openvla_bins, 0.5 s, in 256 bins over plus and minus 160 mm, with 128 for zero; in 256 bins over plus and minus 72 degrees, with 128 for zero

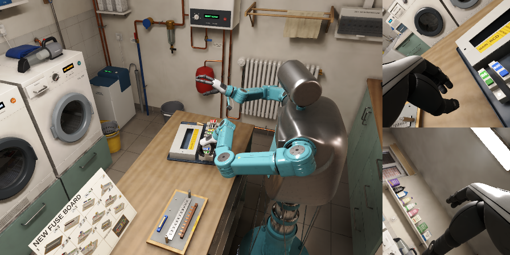R 55 -222 1544, -91 1 42, -34 -59 -73, 96, tips 15 -12 123, 21 106 124, 4 106 125. L 87 145 1580, 3 81 58, 100 1 -7, 23, tips 15 -28 125, 21 -66 126, 4 -66 126. Base. Camera 2014, -3 -81 -58

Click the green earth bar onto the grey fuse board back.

128 128 128 128 128 128 255 128 128 128 128 128 128 128 128 128 128 128 128 128 128 128 63 128 128 128 128 128 128 128 128 128 90 25 119
